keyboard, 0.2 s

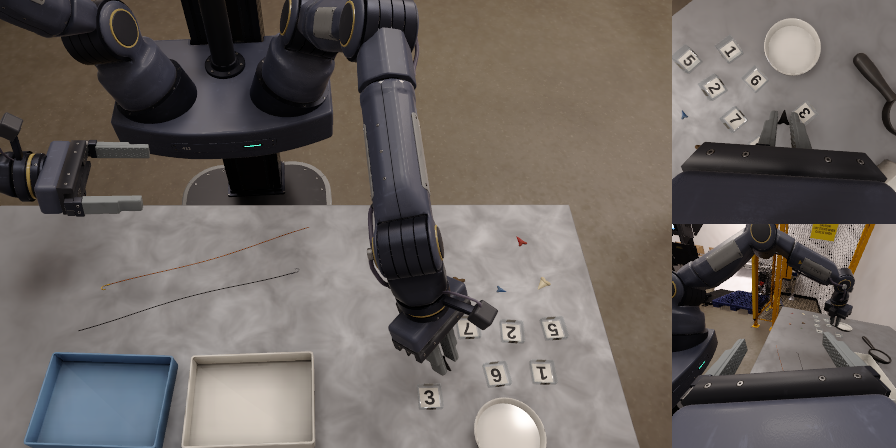R -284 618 492, 98 15 13, 16 -22 -96, 110. L 156 759 272, 31 91 -28, -68 1 -73, 17. Camera 817, 0 83 55, 100 0 0

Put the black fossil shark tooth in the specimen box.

L> a11 f7 s23 i2 j3 x2
